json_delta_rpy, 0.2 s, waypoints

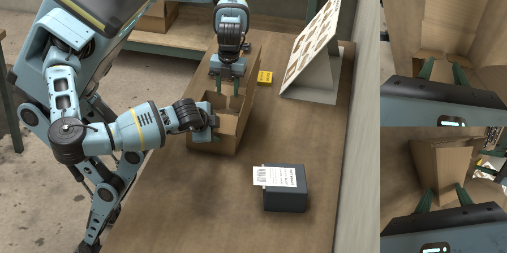R 531 -208 86, 18 71 -68, -27 70 66, 55. L 502 9 79, 1 0 -100, 100 6 1, 45. Base. Camera 920 -1525 1119, -27 75 -60, 94 34 0

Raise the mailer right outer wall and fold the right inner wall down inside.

{"right": {"position": {"x": 3.9, "y": 8.8, "z": -14.6}, "rotation": {"roll": -22.4, "pitch": -11.5, "yaw": -8.2}, "grip": 0.37}, "left": {"position": {"x": -2.0, "y": 0.5, "z": -18.8}, "rotation": {"roll": 0.6, "pitch": 0.9, "yaw": 0.7}, "grip": 0.44}, "base": {"forward": 0.1, "left": 0.1, "turn_left": 0.0}}
